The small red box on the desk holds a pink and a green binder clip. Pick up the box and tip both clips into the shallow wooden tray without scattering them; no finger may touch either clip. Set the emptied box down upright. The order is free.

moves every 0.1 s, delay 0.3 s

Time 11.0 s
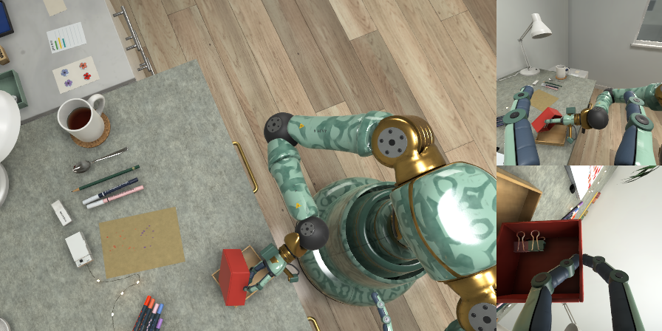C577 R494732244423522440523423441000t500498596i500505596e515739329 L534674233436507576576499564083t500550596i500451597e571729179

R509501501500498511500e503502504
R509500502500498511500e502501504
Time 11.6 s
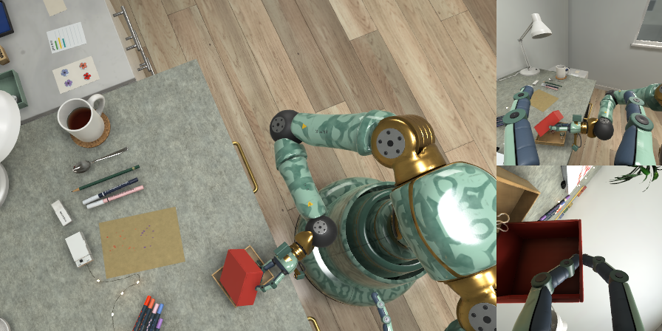C577 R499733244423503437544431442000t500498596i500505596e519742332 L534674233436507576576499565083t500550596i500451597e571729179

R502499500500500503500
R501499500
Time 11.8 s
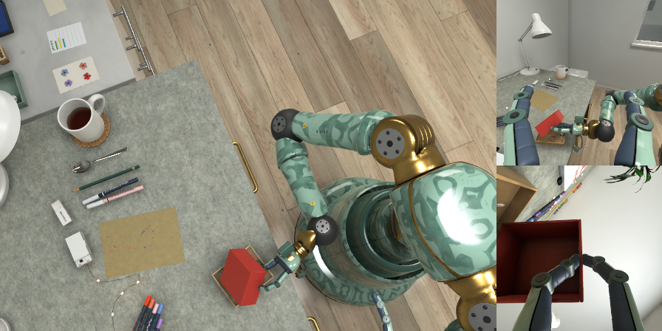C577 R501733244423496436551436443000t500498596i500505596e520743333 L534674233436507576576499564083t500550596i500451597e571729179

hold
hold
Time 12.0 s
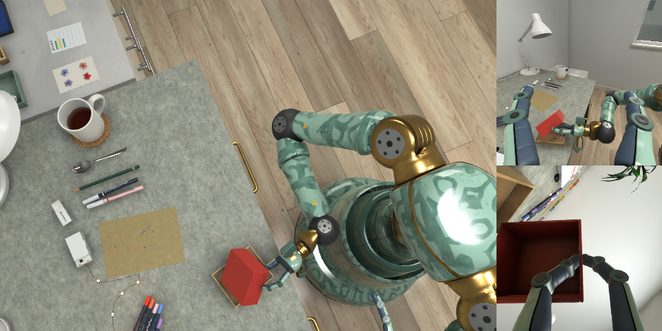C577 R502732244423493436553438443000t500498596i500505596e520744333 L534674233436507576576499565083t500550596i500451597e571729179

R501499501
R500498501500500499500
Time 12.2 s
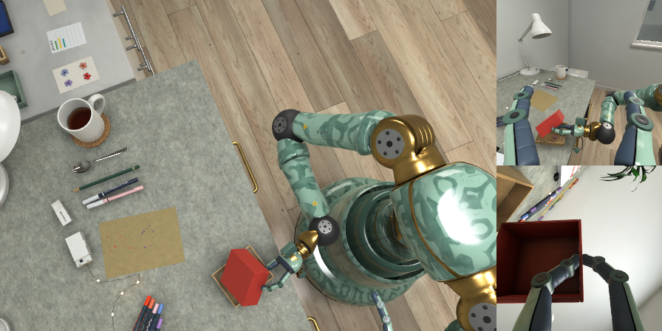C577 R502733244424493436553438443000t500498596i500505596e520744333 L534674233436507576576499565083t500550596i500451597e571729179

R496491501500501494500
R490483501500502488500
R483477504500503481500
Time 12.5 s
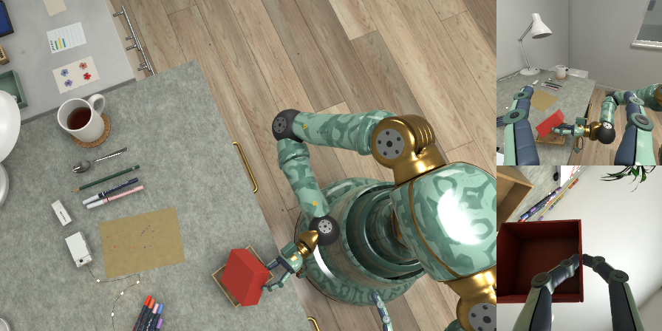C577 R502732244424493436553437443000t500498596i500505596e520744333 L534674233436507576576499565083t500550596i500451597e571729179

R478474509501504477500
R473474517501505475500e483468506
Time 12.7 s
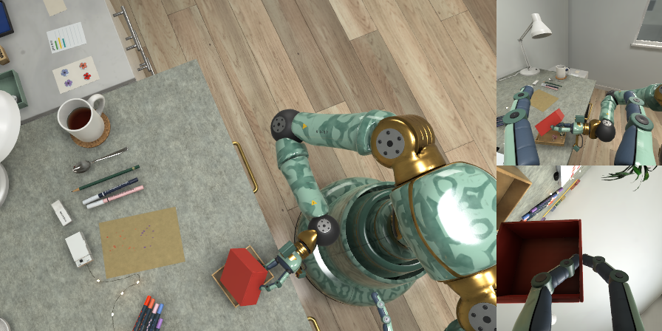C577 R500730244423498437549434442000t500498596i500505596e519743332 L534674233436507576576499565083t500550596i500451597e571729179

R470477523500506474500e487467514
R467481529499507475500e493470520
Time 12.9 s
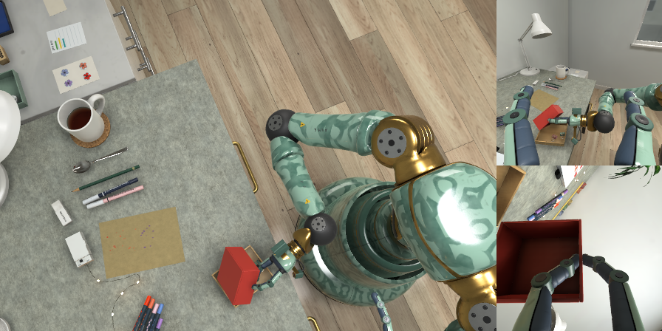C577 R496725245422510438537428441000t500498596i500505596e516740331 L534674233436507576576499565083t500550596i500451597e571729179

R466485534498507476500
R465488538497508478500
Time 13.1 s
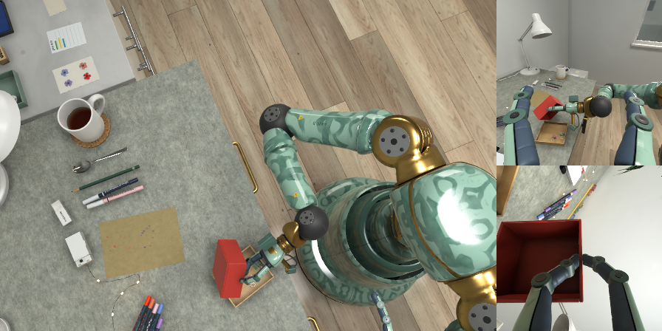C577 R490720249423525441521423440000t500498596i500505596e513733332 L534674233436507576576499565083t500550596i500451597e571729179

R466490541497509480500
R468493543495509481500
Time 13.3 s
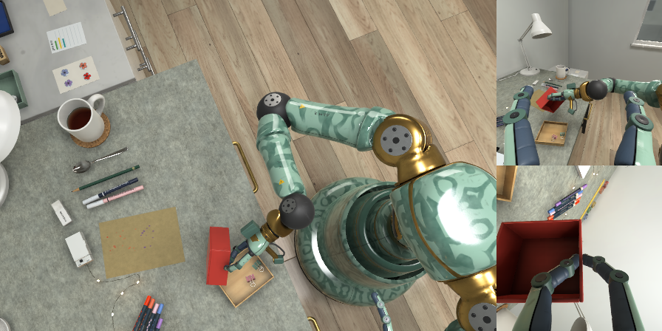C577 R483717256425538445504420440000t500498596i500505596e511726336 L534674233436507576576499565083t500550596i500451597e571729179

R469495545493510483500
R471498547492511484500
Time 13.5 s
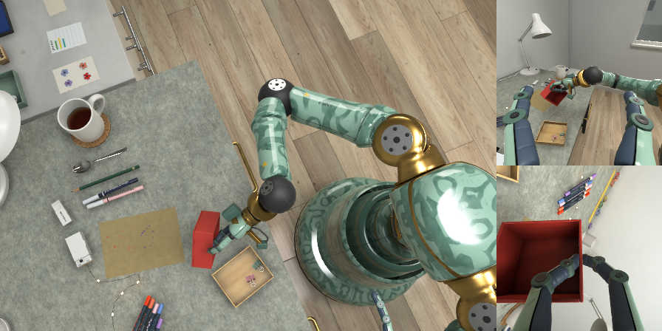C577 R473714267430550450483420443000t500498596i500505596e513720345 L534674233436507576576499564083t500550596i500451597e571729179

R473499548492512485500
R474500549491513487500
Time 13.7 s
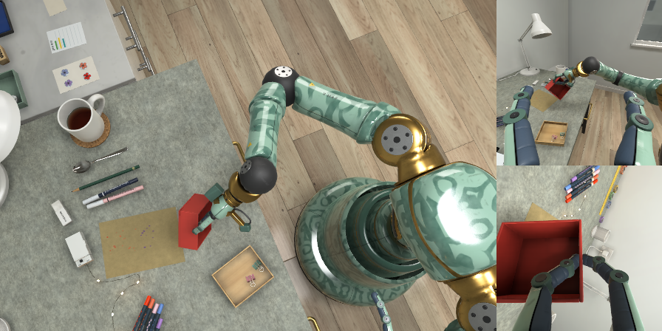C577 R468714274433555451472420447000t500498596i500505596e514718347 L534674233436507576576499564083t500550596i500451597e571729179

R476501549490513488500
R478502550489514489500
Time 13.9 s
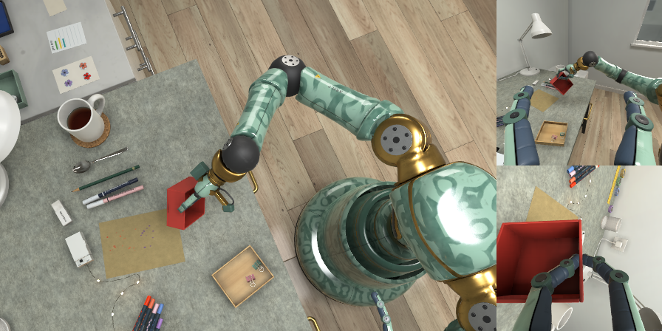C577 R462713284435560453459421455000t500498596i500505596e517716352 L534674233436507576576499564083t500550596i500451597e571729179

R480503550488515489500
R482505551488516490500
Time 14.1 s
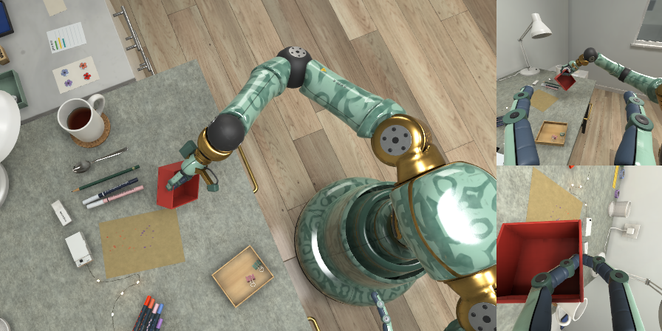C577 R456714294437563455448422465000t500498596i500505596e520714356 L533674233436507576576499564083t500550596i500451597e571729179

R483507551488516491500
R485508550487516491500
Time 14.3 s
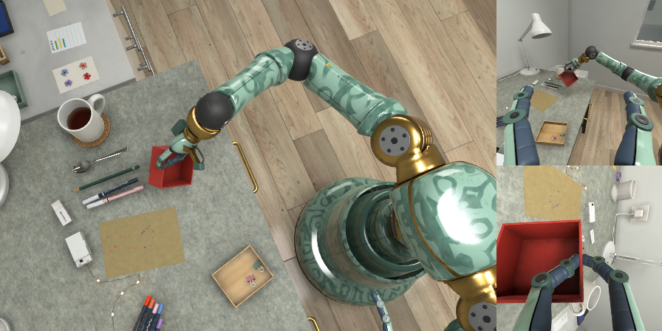C577 R451714305437565456438425478000t500498596i500505596e523713360 L533674233436507576576499564083t500550596i500451597e571729179

R488508549486517491500
R491510548486518492500
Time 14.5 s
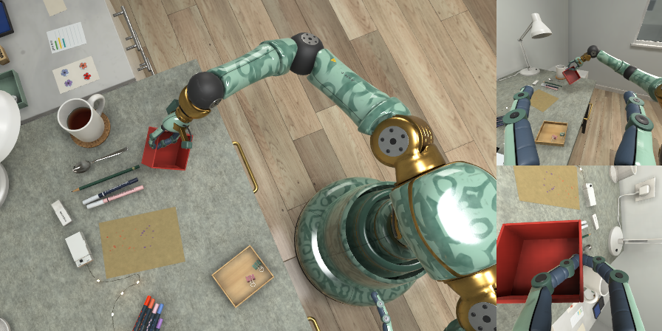C577 R447716316437565458431428492000t500498596i500505596e525711363 L533674233436507576576499564083t500550596i500451597e571729179

R492511547486519493500e507494506
R495513545485519493500
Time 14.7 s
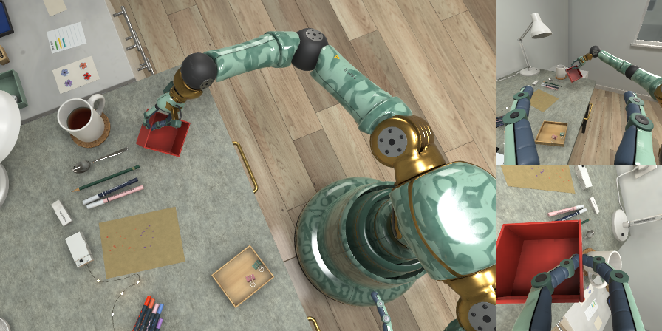C577 R443718330436565459425435512000t500498596i500505596e528710365 L533674233436507576576499564083t500550596i500451597e571729179

R498514543485520493500
R500516540485520493500
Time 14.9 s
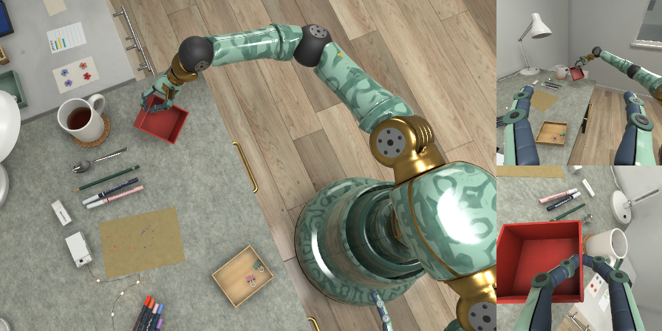C577 R442720337435565460424439525000t500498596i500505596e529709366 L533674233436507576576499564083t500550596i500451597e571729179

R502517537484520493500
R505519532484521493500
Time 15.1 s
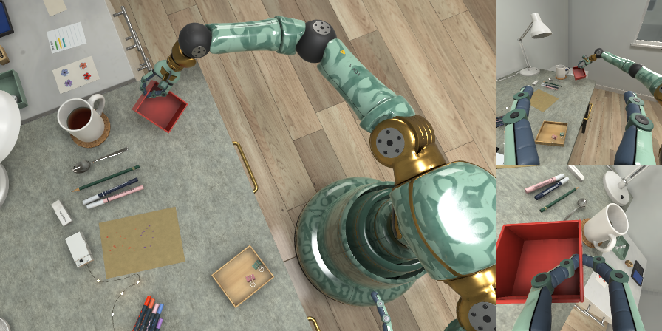C577 R440723347433564462426447542000t500498596i500505596e531708368 L533674233436507576576499564083t500550596i500451597e571729179

R507520528484521493500
R510521523484521494500
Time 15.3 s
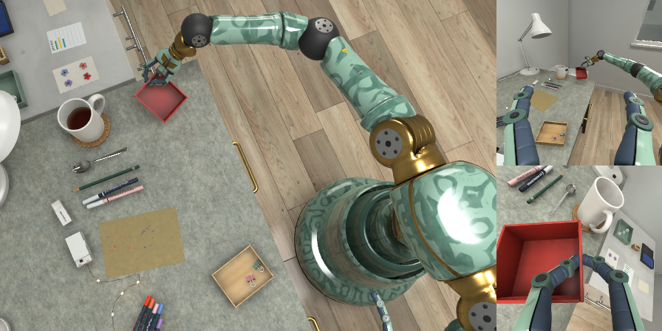C577 R440727356431563465431457559000t500498596i500505596e533707369 L533674233436507576576499564083t500550596i500451597e571729179

R512521518485521494500
R514522512485521493500
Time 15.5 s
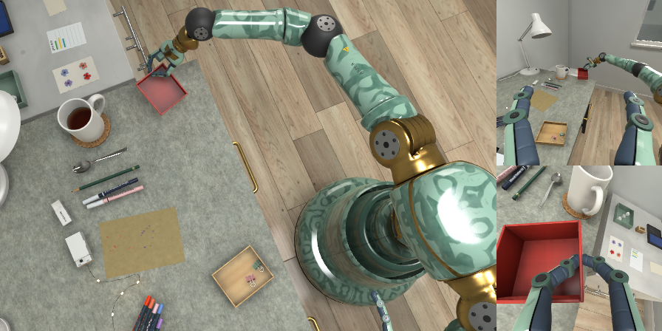C577 R441732363429563469440469573000t500498596i500505596e534706370 L533674233436507576576499564083t500550596i500451597e571729179

R515522508485521493500
R512522505489516495500
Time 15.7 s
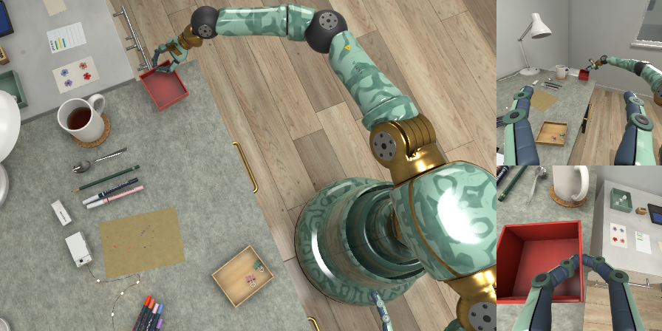C577 R443736367427563472451481585000t500498596i500505596e536704371 L533674233436507576576499564083t500550596i500451597e571729179

R508520503494509497500
R504514501
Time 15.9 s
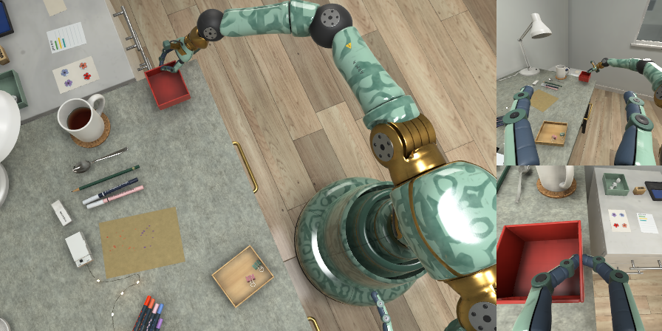C577 R445742370427564477464493593000t500498596i500505596e538700372 L533674233436507576576499564083t500550596i500451597e571729179

R502508500499501499500
hold
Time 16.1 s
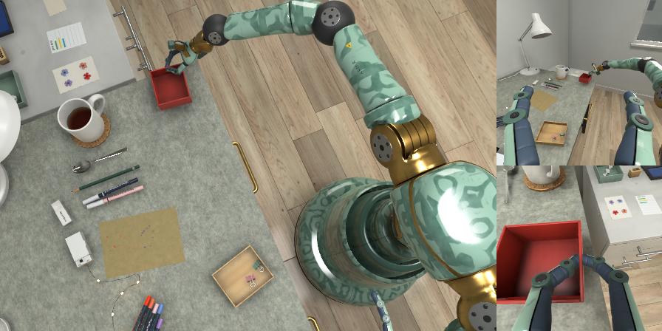C577 R447746371427565480474501597000t500498596i500505596e539698372 L533674233436507576576499565083t500550596i500451597e571729179

hold
hold
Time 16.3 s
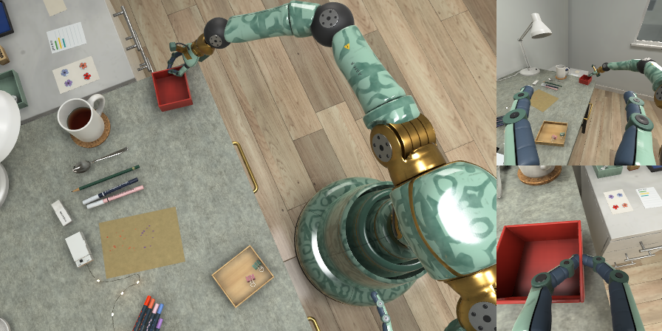C577 R447749371427565480476502597000t500498596i500505596e539699372 L533674233436507576576499565083t500550596i500451597e571729179

R502500500t500516490i500477485
Rt500506497i500491496
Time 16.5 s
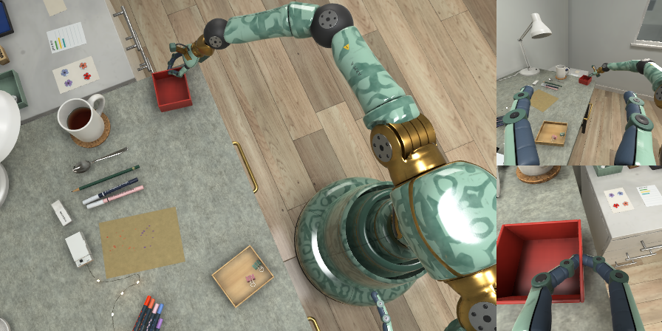C577 R447750371427566480476503597000t500498596i500505596e538700372 L533674233436507576576499565083t500550596i500451597e571729179

Rt500499500i500501500
R502499500t500497500i500503500
Rt500495500i500505500
R503497500t500481500i500517500
